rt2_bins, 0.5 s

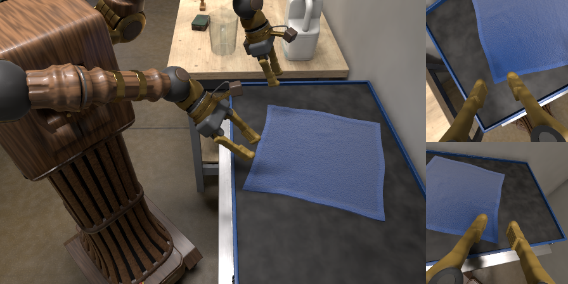R 515 227 1093, 70 35 -62, 44 -90 0, 35. L 394 468 1091, 36 19 -91, 47 -88 0, 36. Camera 804 -142 1613, -50 45 -74, 70 72 -3

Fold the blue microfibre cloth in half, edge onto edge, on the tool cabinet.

0 128 128 92 128 128 128 165 128 128 92 128 128 128 163
